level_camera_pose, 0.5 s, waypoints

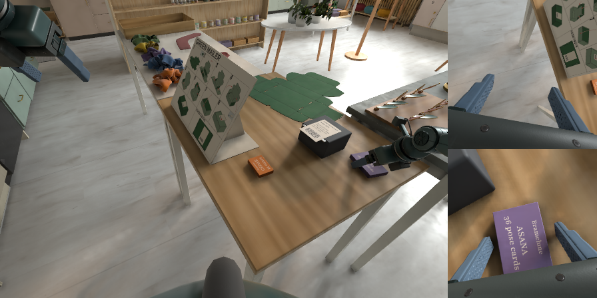R 468 516 488, -10 87 48, 98 0 20, 92. L -302 175 389, 1 86 51, 100 -1 -1, 81. Base. Head 0 43. Camera 531, 0 68 73, 100 0 0
R617629372490587548598500520092 L424544347501586551600499499081 B500500500 E500500

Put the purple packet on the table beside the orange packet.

R617629372490587548598500520061
